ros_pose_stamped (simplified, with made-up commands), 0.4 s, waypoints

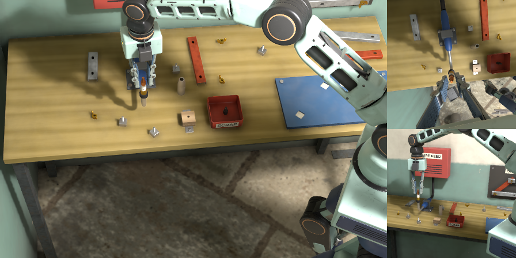R 686 -32 981, -1 0 -100, -79 -61 0, 23. Camera 192 936 2342, 19 -53 -83, -92 -39 4
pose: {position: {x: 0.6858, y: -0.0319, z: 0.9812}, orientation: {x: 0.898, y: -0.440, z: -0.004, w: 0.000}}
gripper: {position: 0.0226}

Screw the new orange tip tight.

pose: {position: {x: 0.6862, y: -0.0314, z: 0.9812}, orientation: {x: 0.628, y: -0.778, z: -0.004, w: 0.003}}
gripper: {position: 0.0000}
